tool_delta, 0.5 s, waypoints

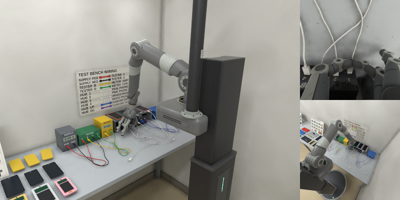R -148 690 1479, -11 99 1, -67 -7 -74, 0, tips 0 -6 158, 30 95 176, 0 13 160, -30 95 177. Base. Camera 721, 0 30 96, 100 -1 0

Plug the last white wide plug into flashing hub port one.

R497499502500500500500t500509494i500501500m500486493r500501499 B500500500
